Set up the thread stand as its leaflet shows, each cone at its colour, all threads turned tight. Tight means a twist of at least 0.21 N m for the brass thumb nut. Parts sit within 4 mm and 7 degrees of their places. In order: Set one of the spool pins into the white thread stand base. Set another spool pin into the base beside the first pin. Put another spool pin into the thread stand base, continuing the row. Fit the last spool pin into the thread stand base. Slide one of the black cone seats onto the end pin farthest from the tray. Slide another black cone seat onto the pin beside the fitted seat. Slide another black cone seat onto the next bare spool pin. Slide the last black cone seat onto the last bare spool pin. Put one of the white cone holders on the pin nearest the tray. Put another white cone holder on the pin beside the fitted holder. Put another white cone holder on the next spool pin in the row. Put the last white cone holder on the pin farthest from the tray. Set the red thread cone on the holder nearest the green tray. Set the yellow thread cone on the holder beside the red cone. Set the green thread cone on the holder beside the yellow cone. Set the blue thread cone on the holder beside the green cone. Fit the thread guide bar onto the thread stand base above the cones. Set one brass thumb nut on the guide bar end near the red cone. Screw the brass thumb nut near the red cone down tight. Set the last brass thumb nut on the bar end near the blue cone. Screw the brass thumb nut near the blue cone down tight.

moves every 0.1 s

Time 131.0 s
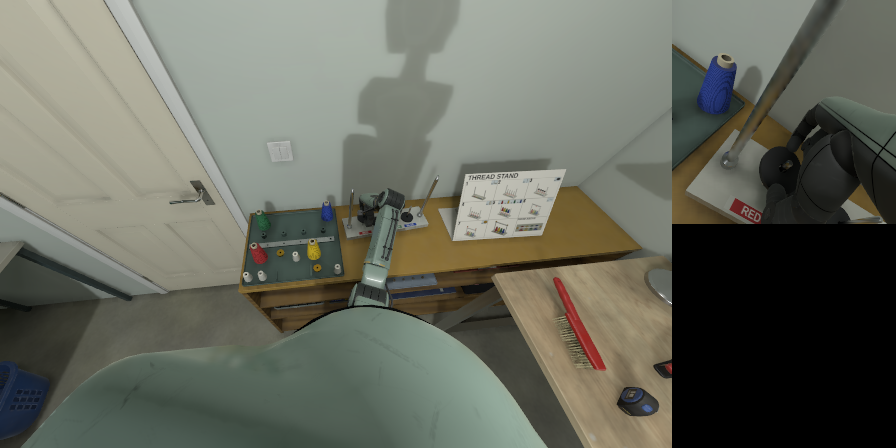C553 R528697407493600498480500598030t522522633i522589632m508554576r487552568e518650297 E524554

R500528500
R500522500
R500515499
R500509499
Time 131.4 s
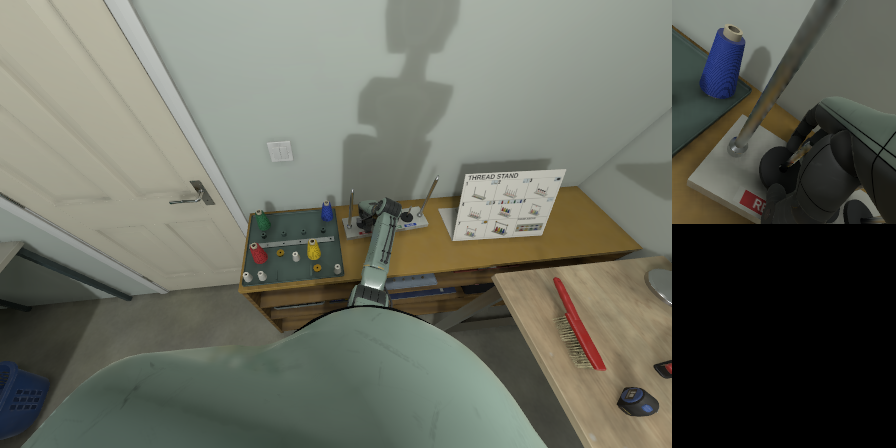C553 R528707406493600498480500598030t522522633i522589632m508554576r487552568e518651297 E524554

R500505500
R500503500
Rt501511494i501494497
Rt501511494i501495497
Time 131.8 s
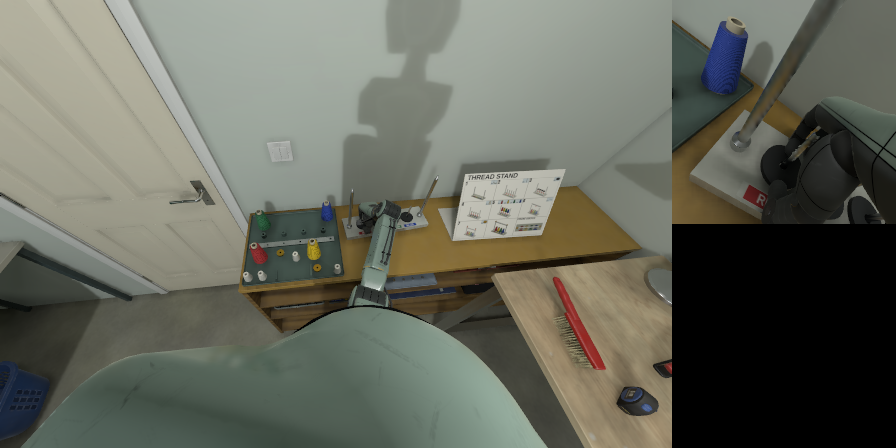C553 R528708406493600498480500598022t522526631i523581630m508554576r487552568e518651297 E524554

hold
Rt500502498i499506502m500499510r500497509
Rt500501499i499508503
R500501501500500500500
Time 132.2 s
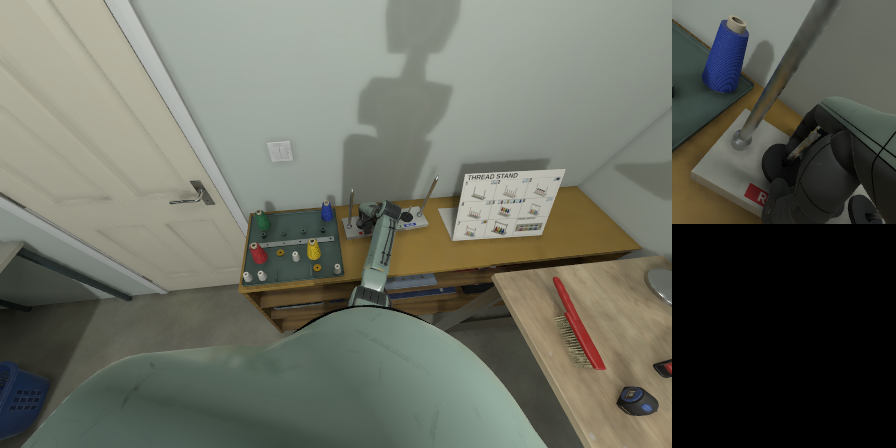C553 R528709406493600499480500598022t522527630i523582630m508552583r487549574e517651296 E524554

Rm499500507r500499505
Rt500502498
Ri499502501r500500503
hold
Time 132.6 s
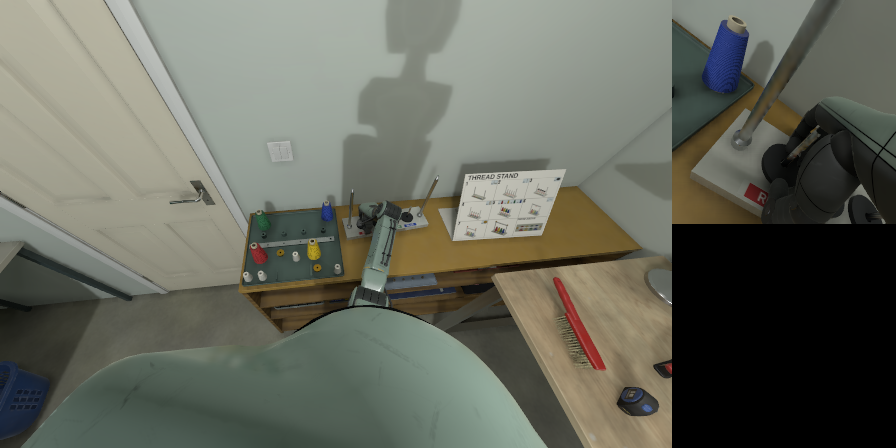C553 R528709406493600499480500598022t522527629i523584630m508552590r487548579e518651296 E524554

R499501501t500503499
Ri499502502
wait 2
Rt500500498i499505501
R499500501t499496500i498510503
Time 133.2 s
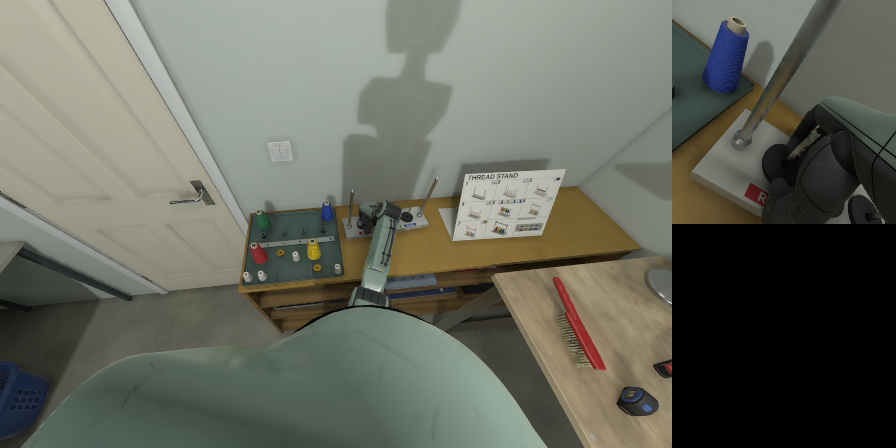C553 R528708406493600499480500598022t522527629i523584630m508552590r487549580e518651296 E524554

Rt500491507i497515508
R500499501t494488512i496514511
R500499500t497492510i497512511
R500498500t498497505i499505506
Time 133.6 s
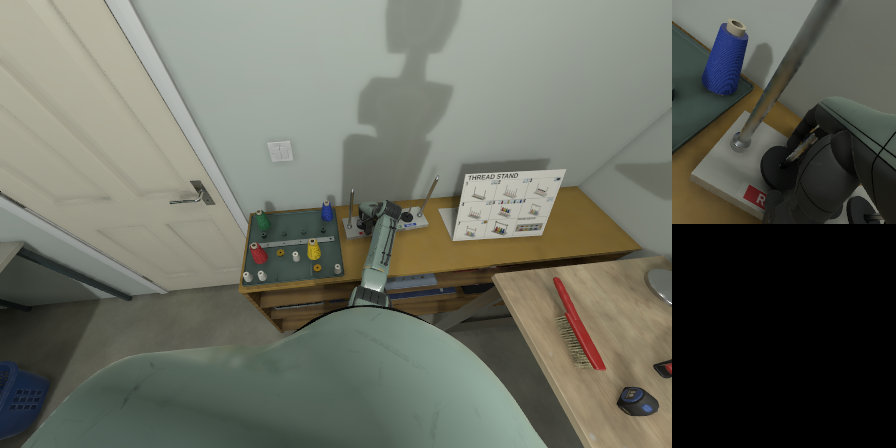C553 R528707406493600499480500598041t519516639i519600641m507552590r487549580e518651296 E524554

R500490500t503501500i500499502
R500483500t500501500i500497500
R500472500t500501500i501496499
R500465500t499500500i501497498
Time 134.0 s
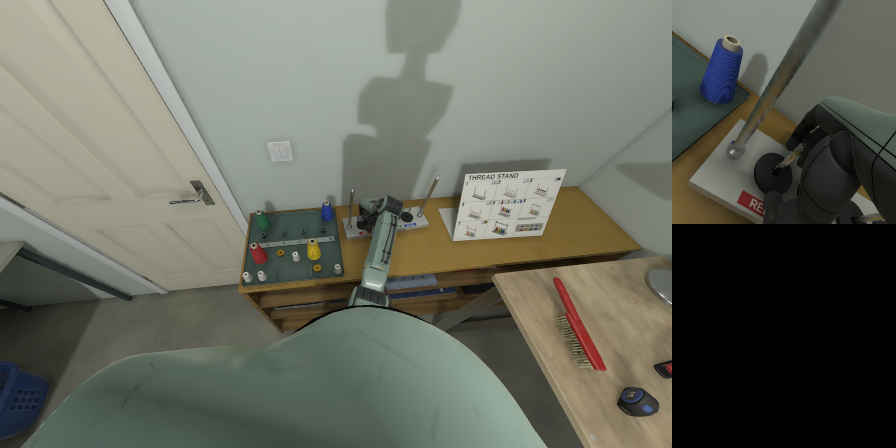C553 R528700406493600499480500598040t520517640i519598642m507552590r487549580e518651296 E524554

R500463500
R500467500t500499500i500499499
R500474497
R501482494
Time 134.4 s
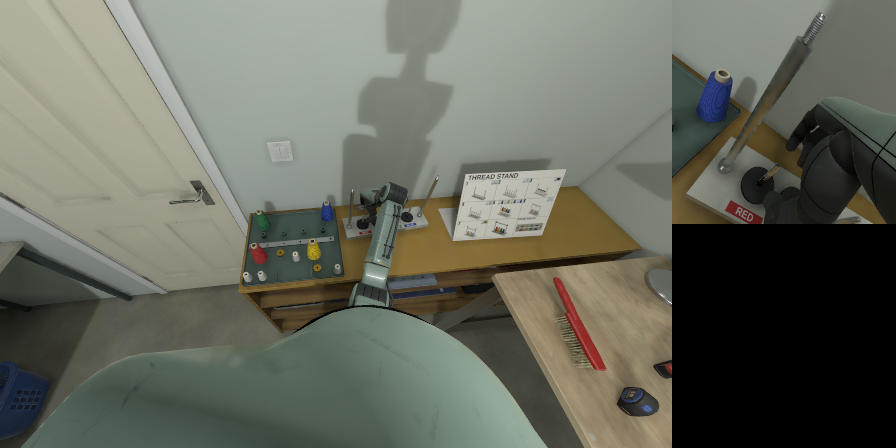C553 R528685405493600499480500598039t520516640i520596641m507552590r487549580e518650298 E524554

R501491495
hold
R500500500
hold
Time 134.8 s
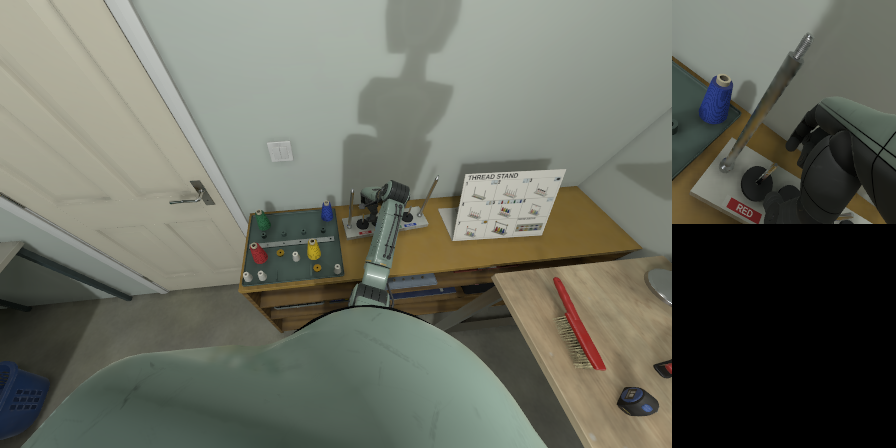C553 R528683404493600498480500598039t520516640i520596641m507552590r487549580e518650297 E524554

hold
Rt501497502i500504503
Rt504488507i499513508
Rt500479508i500520508
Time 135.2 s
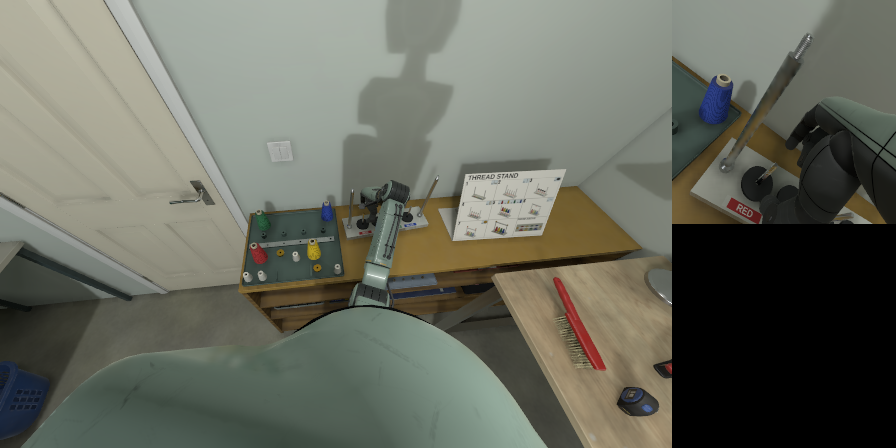C553 R528683404493600498480500598051t522509644i519606647m507552590r487549580e518650297 E524554

Rt494478505i501522504
Rt497484502i501512501
Rt502492500i500508499
Rt503496500
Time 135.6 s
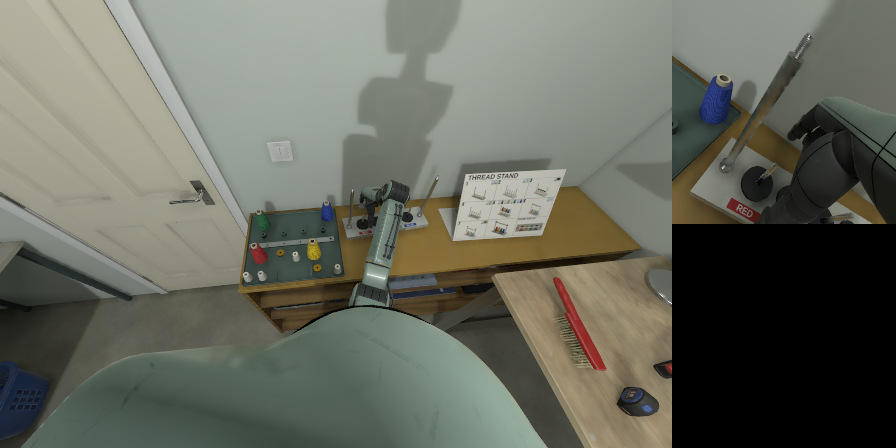C553 R528683404493600498480500598081t520489648i520624649m507552590r487549580e518650297 E524554

hold
hold
R500497492t499501500i500498500
R499494482t499505501i500495501
